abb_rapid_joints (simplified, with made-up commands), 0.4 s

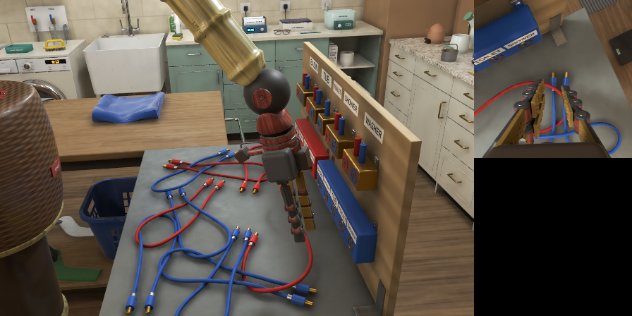R joints 22 54 19 66 -2 26 3, 755 -291 163, 22 -10 -97, -40 -91 0, 28. Torso joints 484. Base. Camera 593 -995 664, 5 90 -44, 100 -8 -4
MoveAbsJ [21.7,53.6,19.4,66.3,-1.6,26.3,3.4], v10, fine, tool0;
g_MoveTo 28.2;
Set_torso [484.4];
Set_base [0.0,0.0,0.0];

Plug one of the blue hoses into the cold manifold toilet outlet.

MoveAbsJ [21.7,62.2,18.1,58.9,-3.0,26.2,6.7], v150, fine, tool0;
